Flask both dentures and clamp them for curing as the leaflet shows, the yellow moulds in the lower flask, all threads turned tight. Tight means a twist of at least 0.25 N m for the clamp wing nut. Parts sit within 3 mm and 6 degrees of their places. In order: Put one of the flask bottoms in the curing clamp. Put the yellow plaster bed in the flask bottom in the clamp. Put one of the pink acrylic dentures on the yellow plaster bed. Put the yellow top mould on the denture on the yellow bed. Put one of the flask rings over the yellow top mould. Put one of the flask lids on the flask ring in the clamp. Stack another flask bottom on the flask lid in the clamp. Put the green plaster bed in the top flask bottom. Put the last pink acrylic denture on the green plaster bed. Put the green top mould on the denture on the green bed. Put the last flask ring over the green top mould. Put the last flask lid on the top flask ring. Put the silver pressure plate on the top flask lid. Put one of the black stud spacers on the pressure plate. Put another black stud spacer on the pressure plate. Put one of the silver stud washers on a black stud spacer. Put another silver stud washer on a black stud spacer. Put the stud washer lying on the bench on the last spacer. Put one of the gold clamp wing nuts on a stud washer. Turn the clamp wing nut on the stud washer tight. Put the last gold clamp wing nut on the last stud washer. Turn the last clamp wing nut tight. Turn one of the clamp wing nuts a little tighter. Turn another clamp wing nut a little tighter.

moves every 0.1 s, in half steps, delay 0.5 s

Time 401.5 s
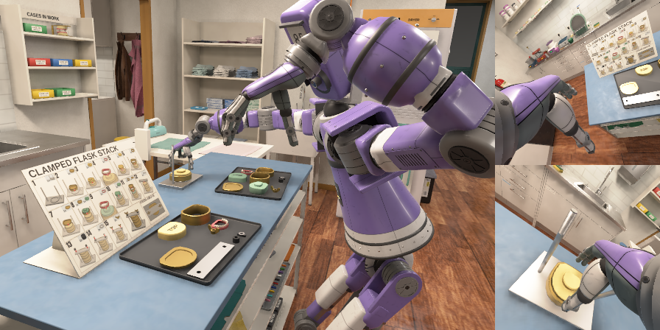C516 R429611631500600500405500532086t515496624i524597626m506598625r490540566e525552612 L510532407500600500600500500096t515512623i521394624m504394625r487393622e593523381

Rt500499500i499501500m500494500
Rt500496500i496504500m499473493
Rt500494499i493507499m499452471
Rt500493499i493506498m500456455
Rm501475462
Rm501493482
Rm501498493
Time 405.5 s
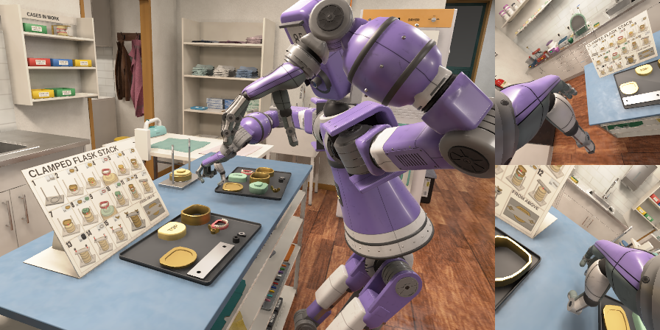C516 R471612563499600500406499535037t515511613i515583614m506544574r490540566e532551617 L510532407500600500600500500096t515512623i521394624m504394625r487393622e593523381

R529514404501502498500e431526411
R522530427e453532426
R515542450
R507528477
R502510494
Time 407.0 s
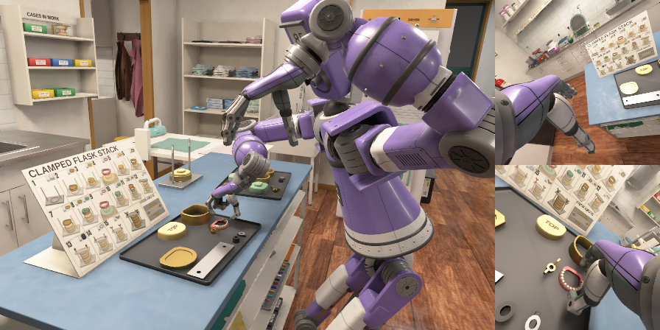C516 R486626520500600500408500539037t515511613i515583614m506544574r490540566e504567584 L510532407500600500600500500096t515512623i521394624m504394625r487393622e593523381

R500518500498500499500i501502500e500502500
R504522500
R504514500
hold
hold
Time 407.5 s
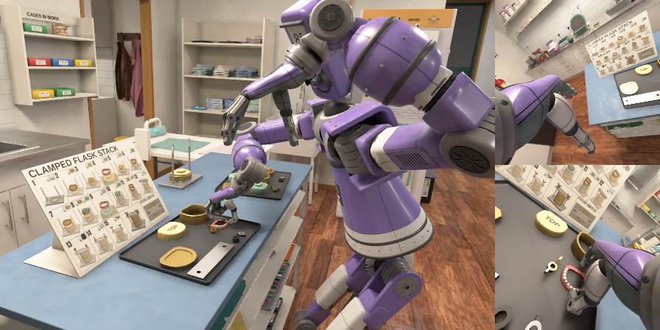C516 R483629521500600501408500539037t515511613i515582614m506544574r490540566e505568585 L510532407500600500600500500096t515512623i521394624m504394625r487393622e593523381

R500504500t500503496i500496496
R500506500t501505494i501494494
R500506500
R500504500t501504497i501496497
R500504500t500501500i499500500
Rt500503500i500497500m500500498r500500499
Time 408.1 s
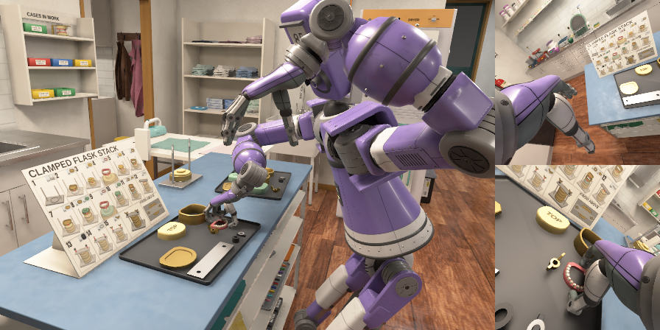C516 R484632521500600500408500539037t515511613i516583614m506544574r490540566e505568585 L510532407500600500600500500096t515512623i521394624m504394625r487393622e593523381

R500504500m500500497r500500497
Ri501496499m500500497
Rt500503499m500500497r500500497
Rm500500497r500500497
Ri500497500m500500497
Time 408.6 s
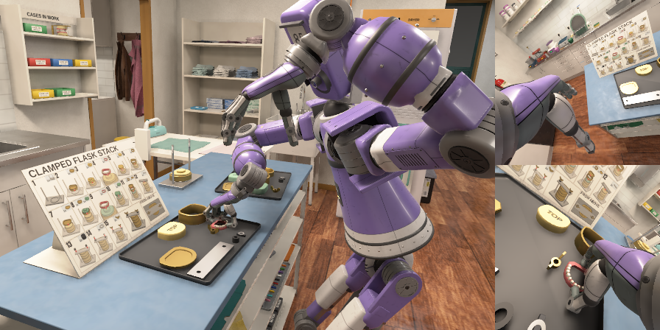C516 R484633521500600500408500539030t516516607i516578608m506544573r490540566e505569585 L510532407500600500600500500096t515512623i521394624m504394625r487393622e593523381

R502504501t500503500m500500497r500500497
hold
Rm500500497r500501498
R500504500
hold
Rm500501499r500501499
R502496501
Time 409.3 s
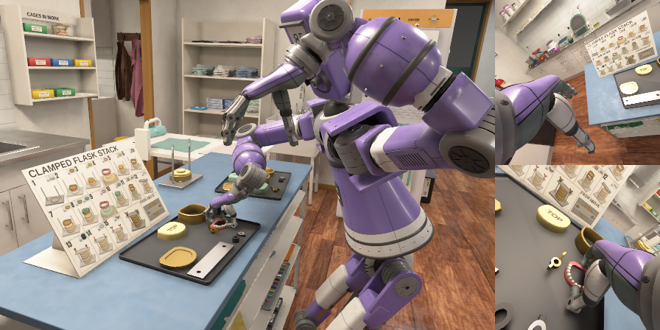C516 R484633521500600500408500539030t516516607i516578608m506544567r490540560e505569585 L510532407500600500600500500096t515512623i521394624m504394625r487393622e593523381

R502484501
R500466500t500504499i501495498
R500452500
R497448507e496468509
R493450519e502462522
R485466550e524466550
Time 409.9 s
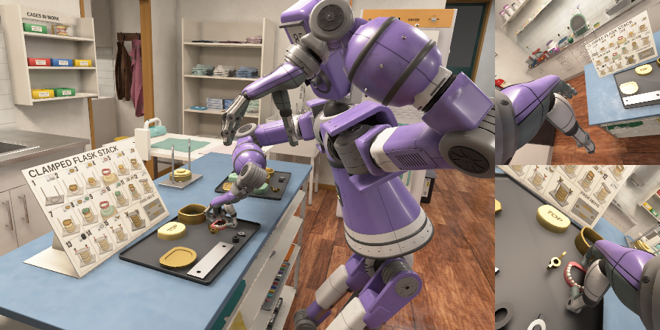C516 R484632521500600500408500539030t516516608i516578608m506545564r490542557e505568585 L510532407500600500600500500096t515512623i521394624m504394625r487393622e593523381

R477482581500498500500e549470579
R473492599e566472590
R472494601500498500500e573472582
R470494604e580474576
R469494602500498500500e578478564
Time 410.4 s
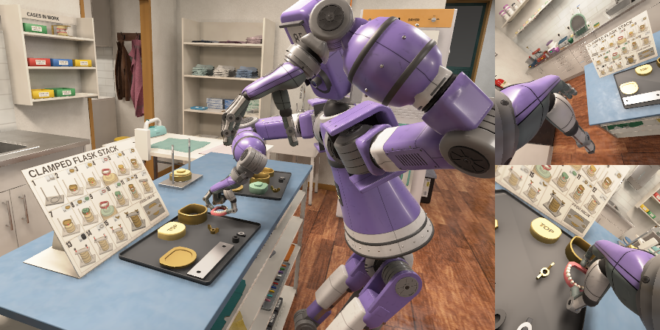C516 R482619526500600500408500539030t516516607i516578608m506545564r490542557e506560591 L510532407500600500600500500096t515512623i521394624m504394625r487393622e593523381

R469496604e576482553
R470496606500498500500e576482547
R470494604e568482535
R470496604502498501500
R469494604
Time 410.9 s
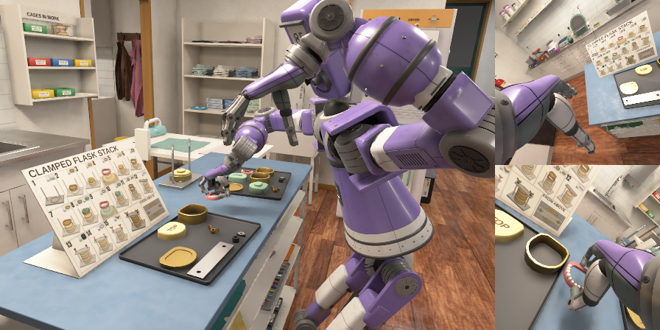C516 R474617554500600500407501537030t516516607i516578608m506545564r490542557e526553613 L510532407500600500600500500096t515512623i521394624m504394625r487393622e593523381

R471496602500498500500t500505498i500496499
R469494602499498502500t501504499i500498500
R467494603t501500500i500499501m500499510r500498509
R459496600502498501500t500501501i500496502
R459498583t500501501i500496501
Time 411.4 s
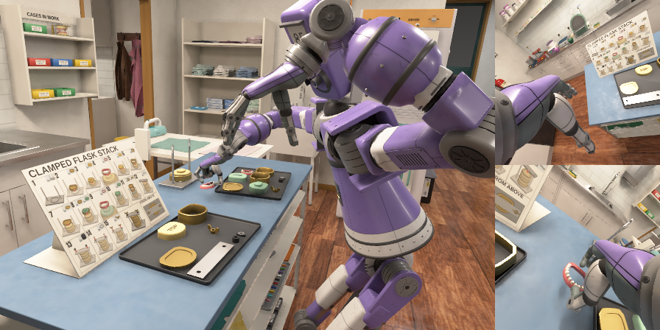C516 R465616583501600500406501535025t516519607i517574606m506545564r490542557e544549622 L510532407500600500600500500096t515512623i521394624m504394625r487393622e593523381

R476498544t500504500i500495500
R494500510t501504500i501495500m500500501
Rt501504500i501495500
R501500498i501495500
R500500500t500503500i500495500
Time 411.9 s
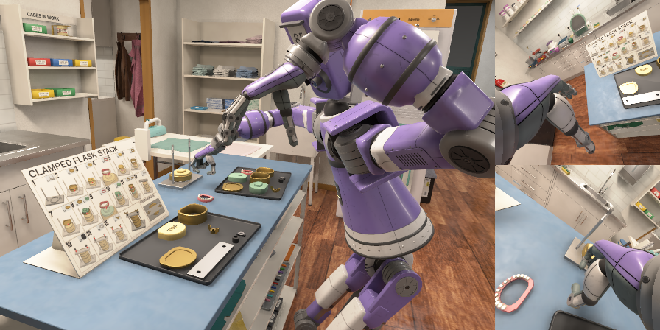C516 R455615610500600500406500533019t516522607i517570608m506544573r490540566e548549624 L510532407500600500600500500096t515512623i521394624m504394625r487393622e593523381

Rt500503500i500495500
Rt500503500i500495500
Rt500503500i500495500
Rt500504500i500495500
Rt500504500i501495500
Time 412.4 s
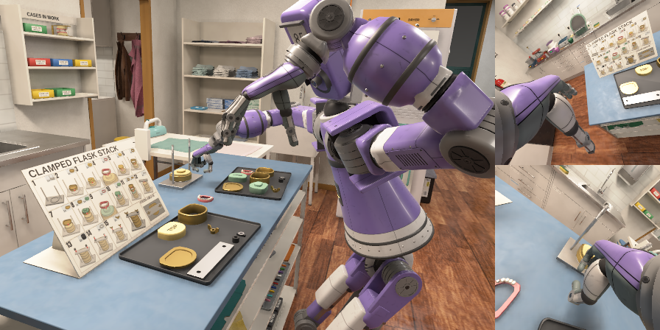C516 R454615611500600500406500533010t517528607i518562608m506544574r490540566e548549624 L510532407500600500600500500096t515512623i521394624m504394625r487393622e593523381

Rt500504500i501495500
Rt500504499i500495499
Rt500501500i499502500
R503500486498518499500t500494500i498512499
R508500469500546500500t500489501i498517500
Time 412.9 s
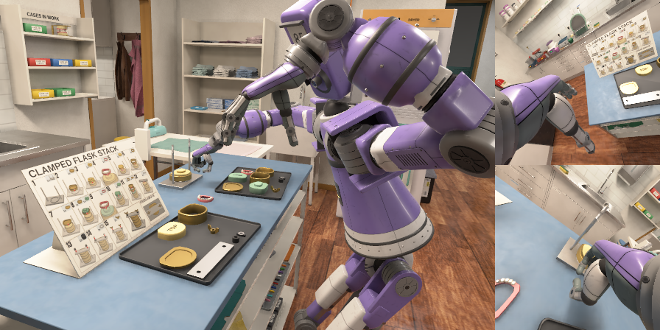C516 R454615611500600500406500533001t517533607i519555608m506544574r490540566e548549624 L510532407500600500600500500096t515512623i521394624m504394625r487393622e593522381

R510500457500560500500t499485501i498518499
R510500457500562500500t498483503i497518503
R510500457500564500500t498488505i498514506
R511500455501564498500t499491504e435508468
R511500455501564498500t499495503e431506463
